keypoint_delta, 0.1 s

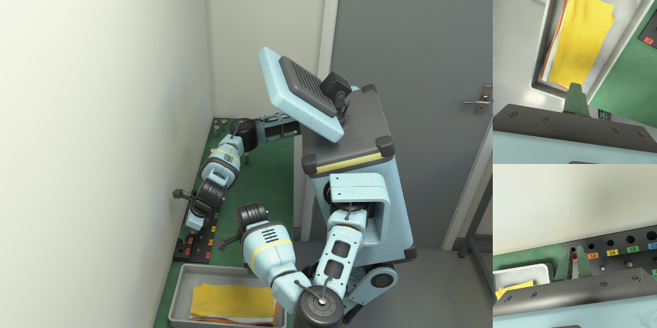R -211 1049 1007, -49 87 2, 6 1 100, 11. L 10 996 815, 0 100 0, -8 0 100, 0. Base. Camera 1148, 0 60 80, 100 0 0

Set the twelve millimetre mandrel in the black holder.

R491509493500499510499499489 L500500500 B500500500
